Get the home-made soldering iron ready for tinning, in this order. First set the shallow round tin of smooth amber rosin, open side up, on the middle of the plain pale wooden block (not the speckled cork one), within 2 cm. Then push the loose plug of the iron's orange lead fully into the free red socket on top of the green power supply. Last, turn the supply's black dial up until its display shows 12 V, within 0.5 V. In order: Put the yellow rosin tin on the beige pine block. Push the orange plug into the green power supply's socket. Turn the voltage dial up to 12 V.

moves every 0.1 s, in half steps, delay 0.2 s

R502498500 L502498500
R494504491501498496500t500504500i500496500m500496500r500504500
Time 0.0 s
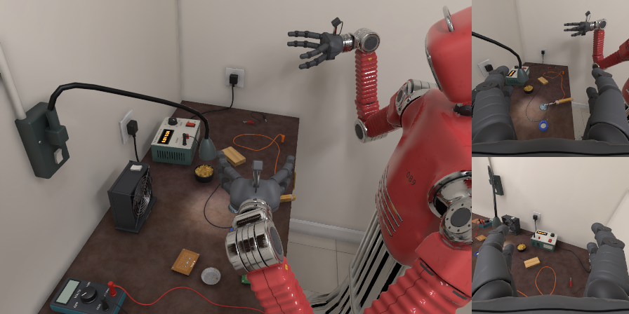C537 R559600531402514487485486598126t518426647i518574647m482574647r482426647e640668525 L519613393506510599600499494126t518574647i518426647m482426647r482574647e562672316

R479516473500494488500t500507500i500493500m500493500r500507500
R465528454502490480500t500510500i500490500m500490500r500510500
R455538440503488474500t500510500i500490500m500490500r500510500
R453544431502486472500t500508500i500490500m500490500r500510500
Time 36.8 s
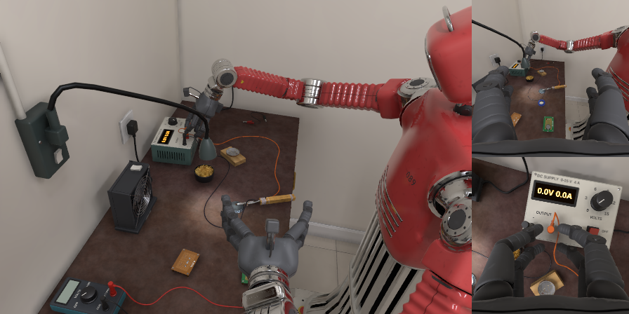C537 R473662506455589495489500599021t519482646i518519647m482518647r482482647e577633523 L522613359506510599600499494126t518574647i518426647m482426647r482574647e571670300

R451460559496490507500
R444478564496488509500
R446494554498488510500
R447502548498490508500
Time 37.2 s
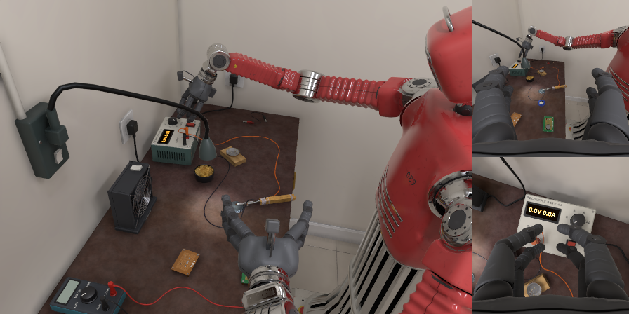C537 R464656516452587489482502598021t519482646i518519646m482518647r482482647e572626520 L522613359506510599600499494126t518574647i518426647m482426647r482574647e571670300

R453508541500490510500
R458510536501490515500
R472516527501494513500
R487520512
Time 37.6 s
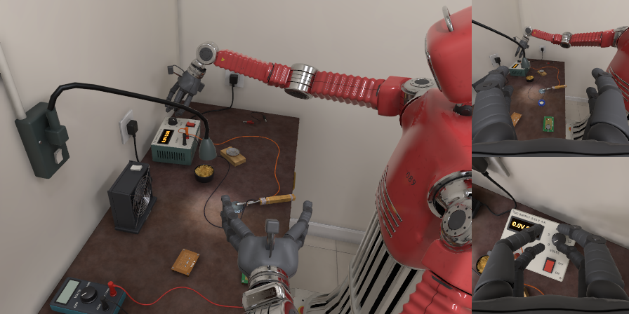C537 R453658525446583484474502597021t519482646i518519646m482518647r482482647e563617511 L522613359506510599600499495126t518574647i518426647m482426647r482574647e571670300

R497516505502500502500
hold
hold
hold
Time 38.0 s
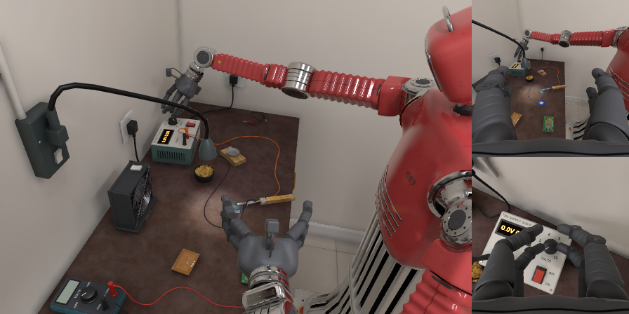C537 R451661527444581484473500596021t519482646i518519646m482518647r482482647e561617508 L522613359506510599600499494126t518574647i518426647m482426647r482574647e571670300

R500500498t500499500i500501500m500501500r500498500
R500502498t500495500i500504500m500505500r500495500
R500506498t500492500i500507500m500508500r500492500
R502510500t500491500i500509500m500510500r500491500
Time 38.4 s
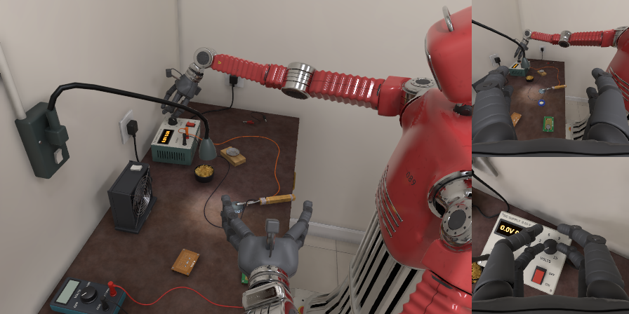C537 R451662527444581484473500596024t519480646i518520646m482519647r482480647e561617508 L522613359506510599600499494126t518574647i518426647m482426647r482574647e571670300

R502514500r500493500
R502516500
R502516498
R500516498502500500500
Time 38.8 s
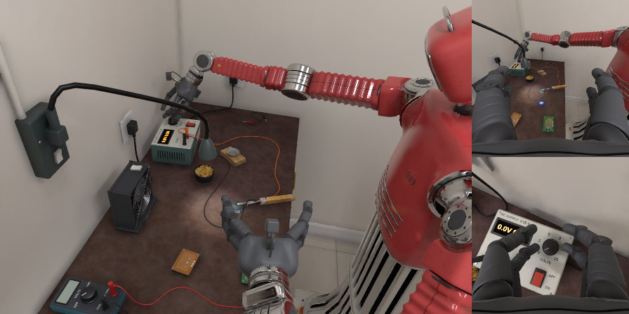C537 R451666527444581484473500596041t519471646i518529647m482529647r482471647e560618507 L522613359506510599600499494126t518574647i518426647m482426647r482574647e571670300

hold
R502500500
hold
hold
